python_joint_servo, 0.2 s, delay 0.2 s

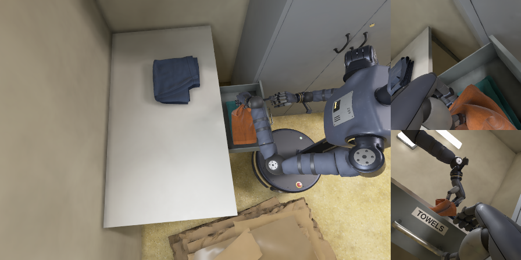R joints -44 7 4 96 -23 51 25, 287 -195 749, 81 30 -50, 47 18 87, 57, tips 15 11 125, 21 83 125, 4 83 126, -13 83 121, -28 85 109. L joints 51 8 -70 85 46 -64 3, 492 -119 834, 1 7 -100, -43 90 5, 6, tips 14 -27 123, 21 -47 125, 4 -47 126, -13 -47 122, -28 -49 109. Torso joints 712. Base. Camera 639 502 2025, 8 -32 -94, -98 -19 -2
right.servo_j([-0.775, 0.117, 0.074, 1.669, -0.400, 0.888, 0.441])
right.gripper.move(0.057)
right.move_thumb(0.015, 0.011, 0.125)
right.move_index(0.021, 0.083, 0.125)
right.move_middle(0.004, 0.083, 0.126)
right.move_ring(-0.013, 0.083, 0.121)
right.move_little(-0.028, 0.085, 0.109)
left.servo_j([0.884, 0.133, -1.230, 1.489, 0.797, -1.110, 0.057])
left.gripper.move(0.006)
left.move_thumb(0.014, -0.027, 0.123)
left.move_index(0.021, -0.047, 0.125)
left.move_middle(0.004, -0.047, 0.126)
left.move_ring(-0.013, -0.047, 0.122)
left.move_little(-0.028, -0.049, 0.109)
torso.move(0.712)
base.move(0.000, 0.000, 0.000)

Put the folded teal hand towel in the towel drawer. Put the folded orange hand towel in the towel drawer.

right.servo_j([-0.774, 0.118, 0.074, 1.668, -0.400, 0.889, 0.442])
right.move_middle(0.004, 0.082, 0.126)
right.move_ring(-0.013, 0.084, 0.122)
left.servo_j([0.887, -0.007, -1.265, 1.254, 0.790, -1.068, 0.005])
left.gripper.move(0.000)
left.move_thumb(0.020, -0.069, 0.103)
left.move_index(0.018, -0.024, 0.111)
left.move_middle(0.006, -0.034, 0.118)
left.move_ring(-0.013, -0.047, 0.121)
left.move_little(-0.027, -0.050, 0.109)
